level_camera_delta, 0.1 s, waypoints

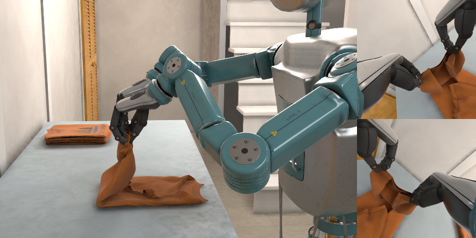R -135 294 1226, -14 98 -17, -96 -18 -22, 0, tips 16 39 125, 21 52 126, 5 50 126. L -123 294 1097, -17 97 15, 98 18 -5, 0, tips 16 -40 123, 20 -55 124, 4 -54 124. Base. Camera 1247, 0 22 98, 100 -1 0

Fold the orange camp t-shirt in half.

R499501500500500499500t501517494i499489496m499495497 L498501500500500499501t501492497i500507497m500501500 B502500500
